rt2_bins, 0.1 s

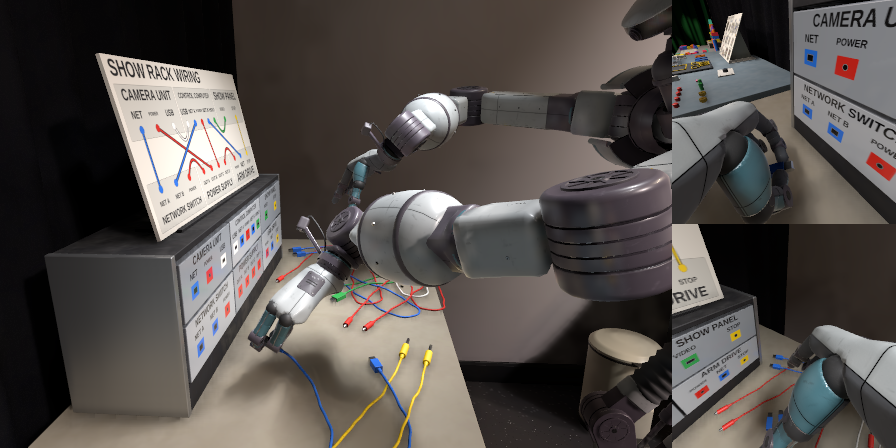R 780 -232 1008, 45 17 -88, 36 -93 0, 83, tips 21 -14 152, 22 125 154, 8 55 93. L 884 243 855, 47 -8 -88, -25 -97 -5, 1, tips 21 -42 132, 31 -70 136, 9 -56 79. Base. Camera 698 960 1275, 8 -96 -26, -100 -8 -1

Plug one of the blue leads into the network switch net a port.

0 128 128 128 128 128 128 77 128 128 128 128 128 128 128 128 128 123 123 118 126 129 104 255 129 126 127 128 130 126 128 128 128 128 128 128
